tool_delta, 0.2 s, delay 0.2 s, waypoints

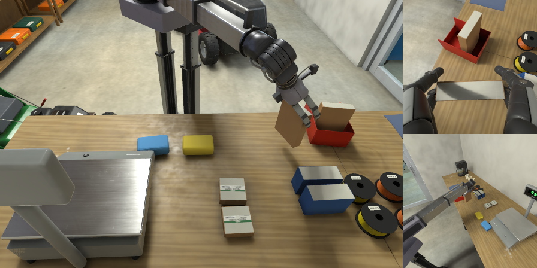R 325 496 619, 54 81 21, 37 0 -93, 96, tips 19 -57 147, 18 55 149, -18 61 148, -18 -61 148. Camera 670, 1 71 71, 100 -1 0

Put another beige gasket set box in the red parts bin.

R524500466500499500499t500500500i500500500m500493501r500507501
